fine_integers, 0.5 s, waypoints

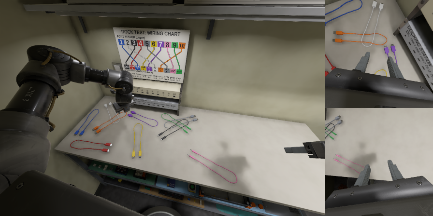R 473 -400 244, 41 14 -90, 34 -94 1, 50. L 569 418 135, 30 41 -86, 81 -58 0, 50. Base. Camera 129 24 655, 70 21 -69, 29 -96 0
47340,-39966,24427,-29519,-5210,-6743,5013,56919,41793,13526,-25083,-12857,-6919,5005,0,0,0

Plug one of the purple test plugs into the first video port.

47353,-39960,24404,-29510,-5211,-6733,5013,64433,42665,6791,-20503,-17609,-6117,5085,3,1,-3
